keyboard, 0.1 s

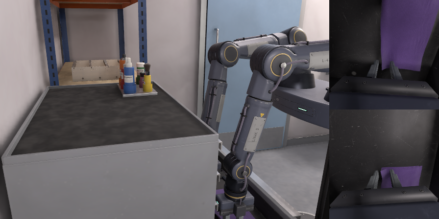R 157 624 964, 0 100 0, 97 0 25, 32. L 215 625 743, 0 100 0, 97 0 25, 32. Base. Camera 1216, 0 29 96, 100 0 0

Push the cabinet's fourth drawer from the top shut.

R> d2 r13 w1 L> d1 r13 w1
